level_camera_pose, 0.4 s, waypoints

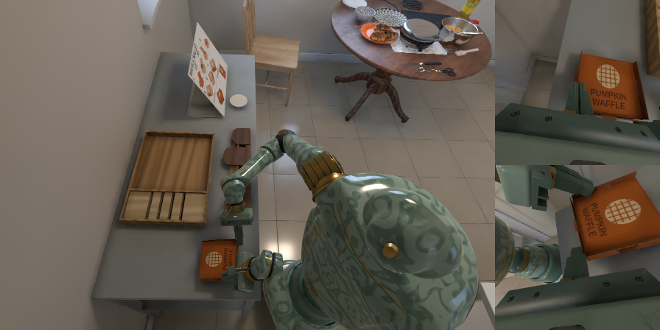R 13 985 312, 15 70 -70, -97 24 3, 0. L -34 978 189, -63 77 -1, 3 4 100, 1. Base. Camera 1049, 3 84 55, 100 -4 0
R503746328515570430403524503000 L491745297437577499503504600001 B500500500

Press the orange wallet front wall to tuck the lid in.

R503746328515570430403524504000 L492745297437577499503503600000
